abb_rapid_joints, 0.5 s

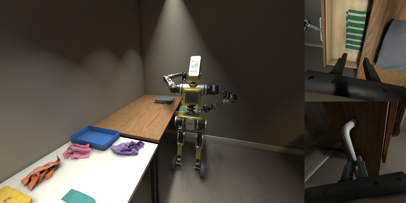R joints 52 51 -96 90 -9 17 -39, 446 -106 732, 34 82 -46, 0 49 87, 12. L joints 110 34 -93 89 -73 98 51, 470 148 1051, 0 0 -100, 7 100 0, 44. Torso joints 371. Base. Camera -1456 -61 1430, 90 34 -29, 34 -94 -3
T_ROB_R: MoveAbsJ [52.2,50.8,-96.4,89.9,-8.9,17.0,-39.2], vmax, fine, tool0;
T_ROB_R: g_MoveTo 11.8;
T_ROB_L: MoveAbsJ [110.2,33.9,-93.3,88.6,-73.4,98.4,51.3], vmax, fine, tool0;
T_ROB_L: g_MoveTo 43.9;
Set_torso [370.8];
Set_base [0.0,0.0,0.0];

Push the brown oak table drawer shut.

T_ROB_R: MoveAbsJ [53.0,42.9,-97.5,90.5,-9.3,9.6,-37.3], vmax, fine, tool0;
T_ROB_R: g_MoveTo 0.0;
T_ROB_L: MoveAbsJ [110.1,34.1,-93.3,88.7,-73.3,98.3,51.2], vmax, fine, tool0;
Set_base [-0.2,0.0,0.0];
